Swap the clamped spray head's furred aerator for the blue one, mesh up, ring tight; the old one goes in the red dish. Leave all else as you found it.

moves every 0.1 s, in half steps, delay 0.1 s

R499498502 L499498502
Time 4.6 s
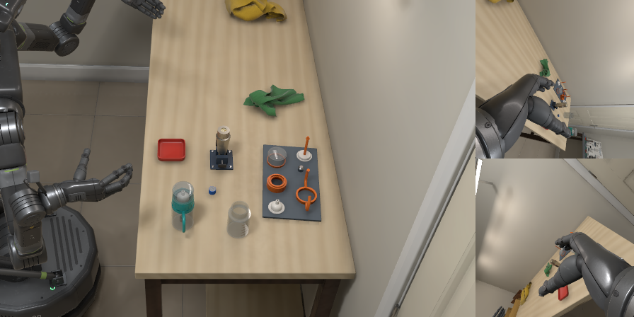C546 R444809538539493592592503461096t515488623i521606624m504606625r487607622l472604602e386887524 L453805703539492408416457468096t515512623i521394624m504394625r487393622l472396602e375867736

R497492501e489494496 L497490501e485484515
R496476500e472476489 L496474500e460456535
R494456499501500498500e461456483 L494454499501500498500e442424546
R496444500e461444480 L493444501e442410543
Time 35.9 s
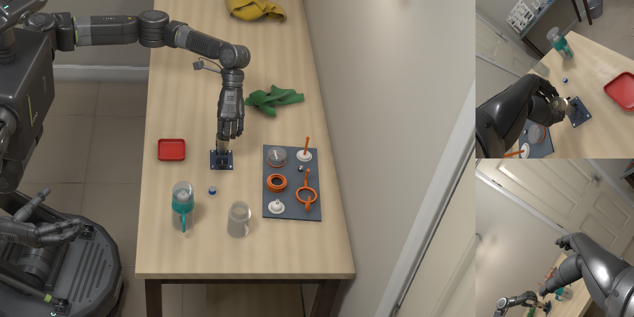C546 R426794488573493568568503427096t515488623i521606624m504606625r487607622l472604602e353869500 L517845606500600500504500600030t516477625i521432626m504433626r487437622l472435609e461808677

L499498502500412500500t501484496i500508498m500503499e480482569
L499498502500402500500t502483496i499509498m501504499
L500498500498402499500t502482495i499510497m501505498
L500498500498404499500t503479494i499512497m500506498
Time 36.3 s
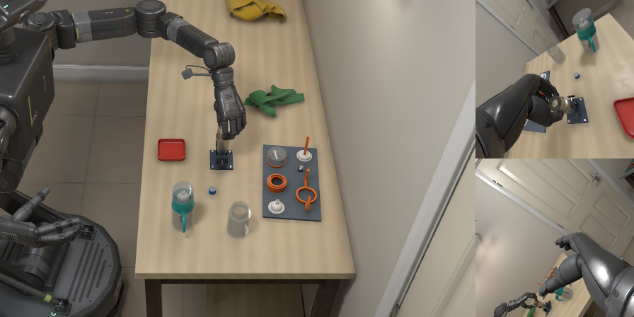C546 R426794488573493568568503427096t515488623i521606624m504606625r487607622l472604602e353869500 L517845606500600501449499586029t514475624i521431625m504432626r487437622l472435609e458803688

L500498500498404499500t503477493i499513496
L499498502500404500500i499512497e506466476
L500498500500396500500t504478494m501507498
L502498501500386500500i499513497
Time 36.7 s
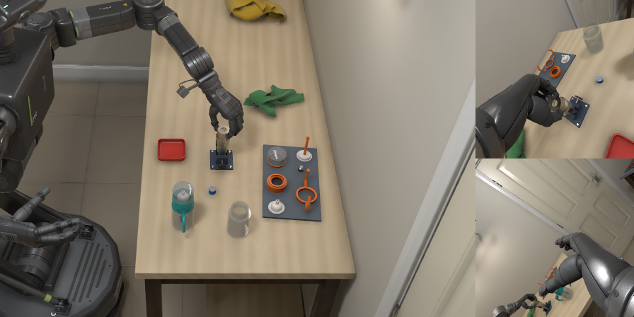C546 R426794488573493568568503427096t515488623i521606624m504606625r487607622l472604602e353869500 L517845606500600500411500546028t514475624i521431625m503432626r487437622l472435609e458799687

L501498503498378499500e520478410
L501498503498374499500
L501498503500376500500
L501498503499376502500t503481495i499511497m500506498e508502374
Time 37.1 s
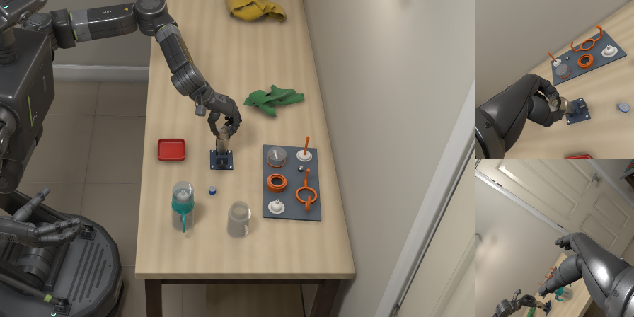C546 R426794488573493568568503427096t515488623i521606624m504606625r487607622l472604602e353869499 L517845606501600500409501459028t515475624i521431626m504432626r487437622l472435609e462795666

L499498502499408502500t501492498i500505499m500502499
L498498503502450501500t501500500i500499500m500499500
L498498503501486503500t501501500i500499500r500499500l500499500
L498498503499506502500t501501500i500498500m500498500r500497500l500497500
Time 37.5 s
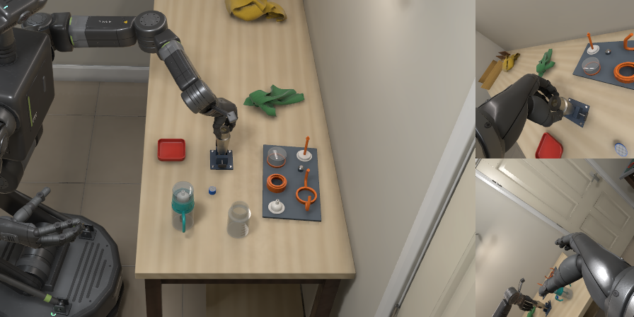C546 R426794488573493568568503427096t515488623i521606624m504606625r487607622l472604602e353869500 L518845606501600501441501419031t514476624i521430626m504431626r487437622l472435609e462795654

L499500502499544502500t500502500i500498500m500498500r500496500l500496500
L499500502500586500500t500504500i500496500m500495500r500494500l500494500
L498498503500614500500i500496500r500490500l500491500e494492609
L498498503500622500500i500498500
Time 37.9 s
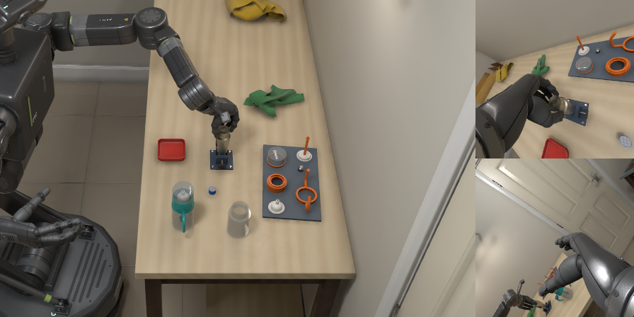C546 R426794488573493568568503427096t515488623i521606624m504606625r487607622l472604602e353869500 L518845606500600500416501446038t514480624i521426626m504427626r487432622l472429609e462795667

L496498503499624502500
L497498501499624502500i500501500r500499500e479520596
L499498502498616499500e480508573
L501498503498604499500t501500500
